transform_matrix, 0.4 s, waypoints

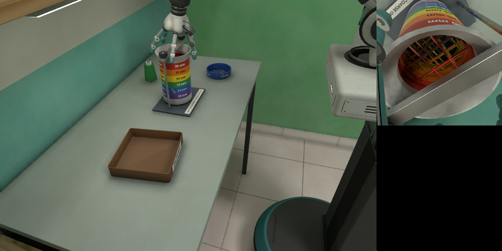R 733 -107 244, 21 0 -98, 98 -3 21, 158, tips 0 -90 147, 112 -37 129, 53 73 147, -53 73 147, -113 -37 129. Camera 317 869 671, 29 -74 -61, -95 -32 -6
matrix: 0.030 0.977 0.213 0.733 1.000 -0.030 -0.003 -0.107 0.003 0.213 -0.977 0.244; gripper: 0.158; thumb: 0.000 -0.090 0.147; index: 0.112 -0.037 0.129; middle: 0.053 0.073 0.147; ring: -0.053 0.073 0.147; little: -0.113 -0.037 0.129

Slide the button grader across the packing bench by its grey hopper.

matrix: 0.031 0.998 0.047 0.737 1.000 -0.031 0.000 -0.107 0.001 0.047 -0.999 0.237; index: 0.112 -0.037 0.130; little: -0.112 -0.037 0.130
